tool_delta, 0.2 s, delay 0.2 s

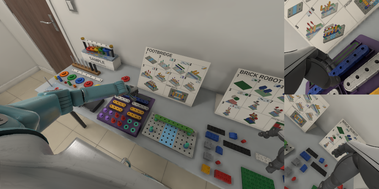R 413 415 104, 0 100 0, 43 0 90, 96, tips 15 -12 123, 21 106 124, 4 106 125. L -58 645 513, 1 100 3, -42 3 -91, 20, tips 15 -29 124, 23 -64 125, 6 -64 125. Base. Camera 669, 0 77 64, 100 0 0

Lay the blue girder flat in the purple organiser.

R500500500 L500500502500500500485t501492498i500505499m500503499
